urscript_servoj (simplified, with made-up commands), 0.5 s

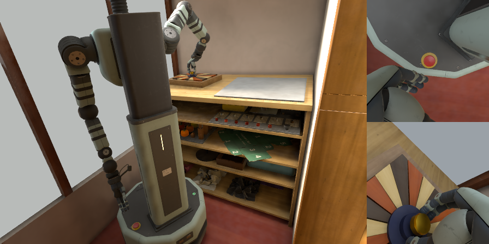R joints 139 40 -57 94 -53 -11 -51, 381 -549 878, -1 -1 -100, 99 17 -1, 35, tips 12 15 105, 20 63 106, 5 64 106, -8 34 55. L joints 25 3 6 56 4 1 -6, -79 201 419, -92 0 -39, -39 -1 92, 81, tips 13 10 103, 18 -89 104, 3 -90 105, -11 -90 102. Torso joints 690. Base. Camera -874 280 1144, 80 -45 -40, -53 -84 -10
right: servoj([2.4283, 0.6964, -1.0029, 1.6464, -0.9193, -0.1878, -0.8975])
right: rq_move(144)
right: set_thumb([0.012, 0.015, 0.105])
right: set_index([0.020, 0.063, 0.106])
right: set_middle([0.005, 0.064, 0.106])
right: set_ring([-0.008, 0.034, 0.055])
left: servoj([0.4434, 0.0509, 0.1086, 0.9836, 0.0646, 0.0135, -0.0974])
left: rq_move(0)
left: set_thumb([0.013, 0.010, 0.103])
left: set_index([0.018, -0.089, 0.104])
left: set_middle([0.003, -0.090, 0.105])
left: set_ring([-0.011, -0.090, 0.102])
set_torso([0.690])
set_base([0.000, 0.000, 0.0000])

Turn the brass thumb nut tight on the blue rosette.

right: servoj([2.3545, 0.8184, -0.9425, 1.3779, -1.0935, -0.4864, -1.0733])
right: rq_move(142)
right: set_thumb([0.012, 0.016, 0.105])
right: set_index([0.020, 0.064, 0.106])
left: servoj([0.4430, 0.0514, 0.1084, 0.9829, 0.0636, 0.0133, -0.0980])
set_base([0.000, 0.000, 0.0001])
